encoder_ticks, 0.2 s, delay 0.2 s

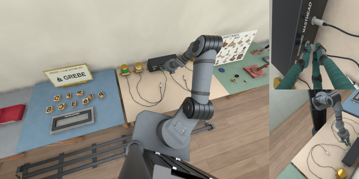R joints 32 -41 49 110 -49 -15 -111, 673 52 63, 44 25 -86, 4 -96 -26, 19. Torso joints 802. Base. Camera 1 184 796, 45 11 -89, 24 -97 0
2406,1580,2602,3304,1490,1878,785,19,802,0,0,2048

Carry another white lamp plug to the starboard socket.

2405,1580,2603,3299,1492,1880,785,0,802,0,0,2048
